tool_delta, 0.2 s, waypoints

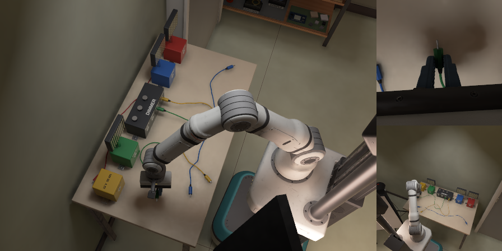R -74 1363 442, 1 99 -17, -100 1 1, 13. Base. Camera 1416, 3 88 47, 100 -3 0

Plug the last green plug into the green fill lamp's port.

R489502491497500520487 B500500500
